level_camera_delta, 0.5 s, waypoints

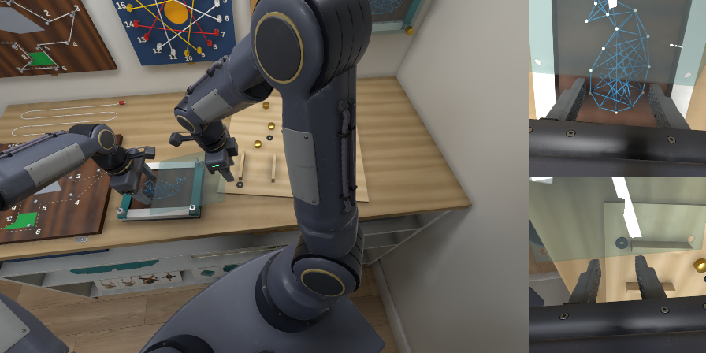R -94 584 382, 17 99 1, -6 0 100, 40. L -333 652 363, 18 98 1, 6 0 -100, 72. Base. Head -36 58. Camera 690, 0 85 53, 100 0 0

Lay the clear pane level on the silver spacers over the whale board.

R491501500 L509499500 E500500
